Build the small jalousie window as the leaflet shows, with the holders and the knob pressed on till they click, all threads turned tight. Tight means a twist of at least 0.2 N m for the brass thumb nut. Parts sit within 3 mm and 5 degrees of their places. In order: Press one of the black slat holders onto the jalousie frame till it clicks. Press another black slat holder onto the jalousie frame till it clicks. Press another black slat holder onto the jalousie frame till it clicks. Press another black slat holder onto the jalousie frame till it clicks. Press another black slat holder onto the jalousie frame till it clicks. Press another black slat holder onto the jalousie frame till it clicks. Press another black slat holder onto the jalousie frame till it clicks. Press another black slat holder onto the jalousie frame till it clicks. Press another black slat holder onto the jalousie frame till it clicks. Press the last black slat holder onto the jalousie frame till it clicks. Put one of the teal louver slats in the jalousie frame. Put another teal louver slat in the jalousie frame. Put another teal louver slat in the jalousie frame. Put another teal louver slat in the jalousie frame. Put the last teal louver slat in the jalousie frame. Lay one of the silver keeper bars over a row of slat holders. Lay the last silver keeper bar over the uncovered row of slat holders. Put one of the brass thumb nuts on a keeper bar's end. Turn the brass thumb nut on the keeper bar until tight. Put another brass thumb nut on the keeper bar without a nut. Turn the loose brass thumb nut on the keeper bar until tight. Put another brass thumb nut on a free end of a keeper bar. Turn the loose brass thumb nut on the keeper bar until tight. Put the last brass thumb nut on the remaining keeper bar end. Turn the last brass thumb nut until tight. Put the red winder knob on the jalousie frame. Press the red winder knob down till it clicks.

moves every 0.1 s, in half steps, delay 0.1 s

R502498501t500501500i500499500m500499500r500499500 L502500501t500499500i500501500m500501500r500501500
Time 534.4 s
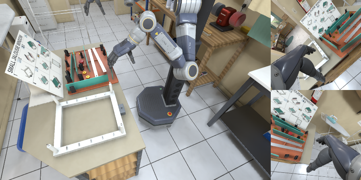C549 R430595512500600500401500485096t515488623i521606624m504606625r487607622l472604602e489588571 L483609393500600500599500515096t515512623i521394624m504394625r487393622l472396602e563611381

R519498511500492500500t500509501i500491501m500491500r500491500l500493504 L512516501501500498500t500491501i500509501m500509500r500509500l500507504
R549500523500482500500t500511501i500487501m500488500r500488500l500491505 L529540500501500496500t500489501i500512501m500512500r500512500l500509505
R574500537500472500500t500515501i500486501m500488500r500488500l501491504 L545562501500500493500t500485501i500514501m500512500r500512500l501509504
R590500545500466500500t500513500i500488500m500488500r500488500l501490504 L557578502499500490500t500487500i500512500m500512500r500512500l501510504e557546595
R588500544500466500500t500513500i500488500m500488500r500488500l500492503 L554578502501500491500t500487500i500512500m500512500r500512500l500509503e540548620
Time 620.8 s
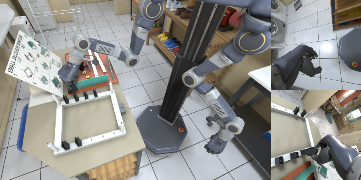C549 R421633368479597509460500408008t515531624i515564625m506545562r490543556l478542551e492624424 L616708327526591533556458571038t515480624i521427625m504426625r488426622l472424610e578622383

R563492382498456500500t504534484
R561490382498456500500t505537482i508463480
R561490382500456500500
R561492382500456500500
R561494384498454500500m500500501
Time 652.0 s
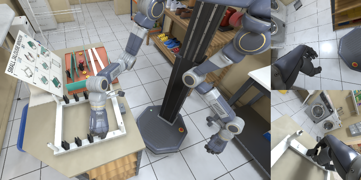C549 R462650317477597493530500405009t515530624i515562625m507545563r490543556l478542551e488621414 L616708327526591533556458571038t515480624i521427625m504426625r488426622l472424610e578622383

R501520508
R500526510
R498532512
R497540518
R494542523
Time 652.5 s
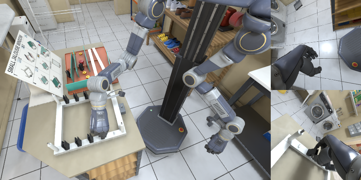C549 R462651318476597491530498405008t515531623i515563625m507545563r490543556l478542551e490622416 L616708327526591533556458571038t515480624i521427625m504426625r488426622l472424610e578622383

R495542521
Rt506533483i509457478
hold
hold
R501516506t504524489i506465486
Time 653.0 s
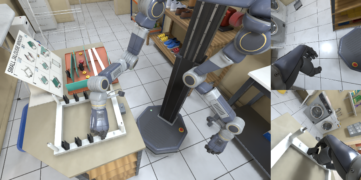C549 R461653319476597490530497405006t514536622i515568625m507545563r490543556l478542551e491623417 L616708327526591533556458571038t515480624i521427625m504426625r488426622l472424610e578622383

R504500501t501508497i502487497
R504496499t500499500i500501500
R504496503t499499500i499503500
R504494503t500499499i500504500
R502486500t500498500i500504500
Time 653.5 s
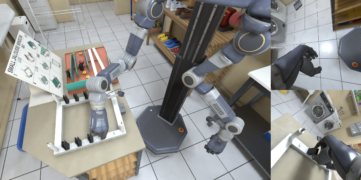C549 R461652319477597493530500405011t514532623i514571626m507545563r490543556l478542551e489622415 L616708327526591533556458571038t515480624i521427625m504426625r488426622l472424610e578622383

R502462500t501492501i501503500m500499505r500498504l500498504
R499440506t501490502i500501500m500499506r500499503l500499503
R484436536500506502500t501493502i500498500m500500506r500498507l501498506
R469448570499512504500m499500506r500500504
R459472597499514506500m499500505r500499503l500500503
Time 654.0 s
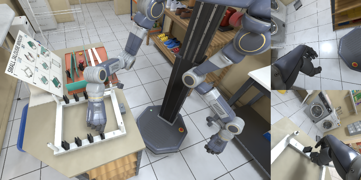C549 R458639326475597494526500403020t515523624i515572626m507544570r490541562l478540556e488622417 L616708327526591533556457571038t515480624i521427625m504426625r488426622l472424610e578622383

R452494612499516508500m500500502r500500502l500500502
R450504616501518508500m500500502r500500502
R448506615501518508500m500500502r500500502l501499502
R448506615501518506500m500500502r500500502l501500501
R448504615501520506500l501500501
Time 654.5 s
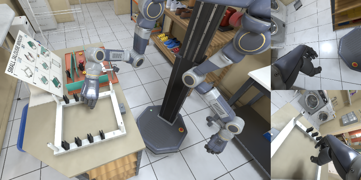C549 R445638354468595497511501401020t515523625i515572626m506544573r490541564l478539559e500627426 L616708327526591533556458571038t515480624i521427625m504426625r488426622l472424610e578622383

R449504618501520508500r500499501
R449506618501518508500
R450506616501518508500
R448504615501518508500
R448504613503518507500
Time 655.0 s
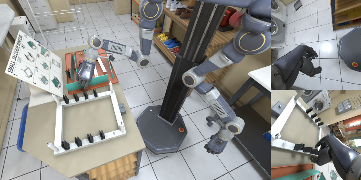C549 R429640389461592503492500400020t515523625i515571626m506544574r490540566l479539559e512628429 L616708327526591533556458571038t515480624i521427625m504426625r488426622l472424610e578622383

R448504615503518507500
R450504616501518508500
R450504616503520509500e481496515
R450504614503520507500
R450504614503518507500
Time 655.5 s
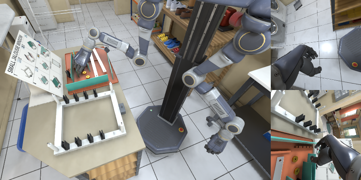C549 R415641421457589512474501403020t515523625i515571626m506544574r490540566l479539559e507628432 L616708327526591533556458571038t515480624i521427625m504426625r488426622l472424610e578622383

R450502612501518508500
R453504606501518508500
R466514578503512507500
R480520550503508505500
R493514521
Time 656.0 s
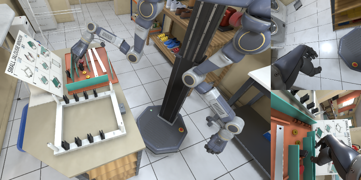C549 R404644444454587519463500407020t515523625i515571626m506544574r490540566l479539559e500626436 L616708327526591533556458571038t515480624i521427625m504426625r488426622l472424609e578622383

R501502506
hold
hold
hold
R498502500491496478500t500497500i500502500
R496508501482492459500
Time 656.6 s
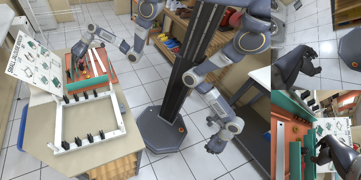C549 R403645446454586520461501408020t515523625i515571626m506544574r490540566l479539559e500626437 L616708327526591533556458571038t515480624i521427625m504426625r488426622l472424610e578622383

R496524501484494461500
R500540500488496474500
R502544500494496487500
R504536501
R504520499
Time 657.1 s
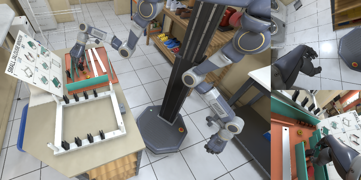C549 R403654445479598507466499406024t515520625i515573626m506544574r490540566l479539559e488621442 L616708327526591533556458571038t515480624i521427625m504426625r488426622l472424610e578622383

hold
hold
hold
Rt500507500i500494500
hold
Ri500494500
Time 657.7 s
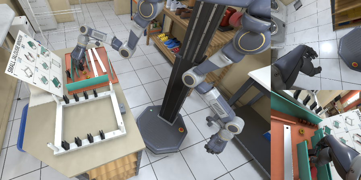C549 R403656445479597507467500406017t515525625i515570626m506544574r490540566l479539559e488621442 L616708327526591533556458571038t515480624i521427625m504426625r488426622l472424610e578622383

Rt500505500i500493500
Rt500505500i500494500
Rt500505500i500493500
Rt501505498i501494498
Rt501512496i502487496m500500498r500500498l500500498
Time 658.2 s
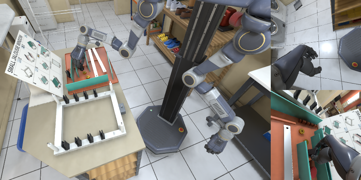C549 R403656445479597507467500406011t515528625i515565626m506544574r490540566l479539559e488621442 L616708327526591533556458571038t515480624i521427625m504426625r488426622l472424610e578622383

Rt502519493i503481492m500500497r500500497
Rt502521493i503481493l501500497
Rt502521493i503480493m500500497r500500497
Rt502520494m500500497r500500497l501501498
Rm500500497l500500498
Rm500500497r500500497l500500498
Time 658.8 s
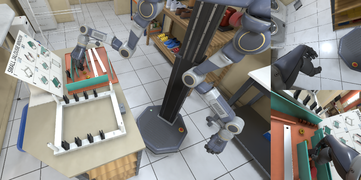C549 R403656445479597507467500406010t515529624i515563625m507544570r490540562l479540556e488621442 L616708327526591533556458571038t515480624i521427625m504426625r488426622l472424609e578622383

Rm500500497l500500498
R502480500t504531488i506471487m500500497r500501497l500501498
R502448500t505540481i508463480m500500497l500501498
R504420499i508462479m500500497
R507404493r500501499l500501498e479486515
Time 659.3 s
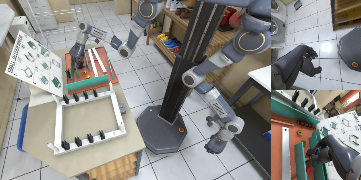C549 R403649445478597507467500406008t515530624i515563625m507544565r490541558l478541552e487621443 L616708327526591533556458571038t515480624i521427625m504426625r488426622l472424610e578622383

R521412467500496498500m500501498r500501499
R543438434500490498500
R559468404500484500500
R568488391500482500500r500501499
R568498385498482500500
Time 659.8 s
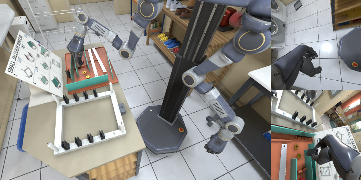C549 R413633429478597506475500403009t515531624i515563625m507545563r490542557l478541551e488621441 L616708327526591533556458571038t515480624i521427625m504426625r488426622l472424609e578622383

R568502385498484500500
R568502387498484500500
R568502389500482500500
R568500387500482500500
R568500387498482500500
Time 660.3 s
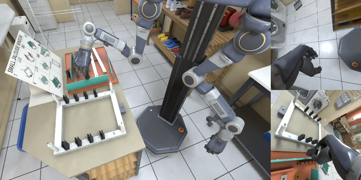C549 R433633394477597502493500400009t515531624i515563625m507545563r490542556l478541551e502627431 L616708327526591533556458571038t515480624i521427625m504426625r488426622l472424610e578622383

R568502387498482500500
R568502387498482500500
R568500387498482500500
R568500389500482500500
R566500389500484500500e473496492
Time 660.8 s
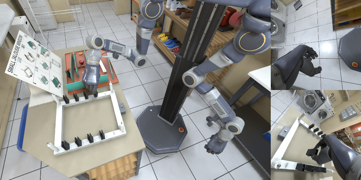C549 R451634362478597498510500400009t515531624i515563625m507545563r490542556l478541551e504627428 L616708327526591533556458571038t515480624i521427625m504426625r488426622l472424610e578622383

R566500387498484500500
R566502387498482500500
R568502387498482500500
R563508394498484500500
R555522405498486502500
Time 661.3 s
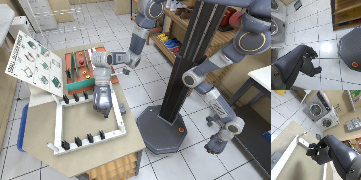C549 R467634334479598495524500403009t515531624i515563625m507545563r490542556l478541551e495625422 L616708327526591533556458571038t515480624i521427625m504426625r488426622l472424610e578622383

R541540433498490502500
R521554469498494500500
R505546493
R500520500
R498504502
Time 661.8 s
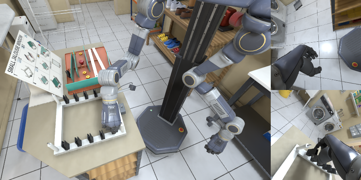C549 R475645321479597493530500405009t515531624i515563625m507545563r490542556l478541551e494624417 L616708327526591533556458571038t515480624i521427625m504426625r488426622l472424609e578622383

hold
hold
hold
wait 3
R499498504
hold
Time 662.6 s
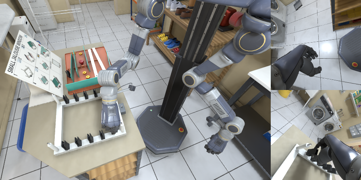C549 R474645321479597493530500405009t515531624i515563625m507545563r490542556l478541551e494624417 L616708327526591533556458571038t515480624i521427625m504426625r488426622l472424610e578622383

hold
hold
R504512503498502502500
R505526505497502504500
R505526505497502504500
